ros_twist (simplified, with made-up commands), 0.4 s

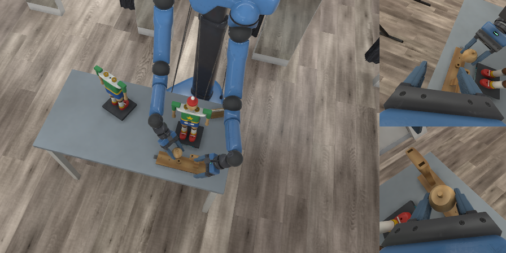R 643 188 117, 20 69 -69, 96 -28 0, 56. L 694 328 202, 33 -64 -70, -89 -45 0, 75. Base. Camera 1176 459 1637, -42 -17 -89, -47 88 5

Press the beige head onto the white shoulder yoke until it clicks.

right_twist: {linear: {x: -0.063, y: -0.175, z: 0.030}, angular: {x: 0.00, y: 0.00, z: 0.84}}
right_gripper: {position: 0.046}
left_twist: {linear: {x: 0.000, y: 0.000, z: 0.000}, angular: {x: 0.00, y: 0.00, z: 0.00}}
left_gripper: {position: 0.075}
cmd_vel: {linear: {x: 0.000, y: 0.000}, angular: {z: 0.000}}
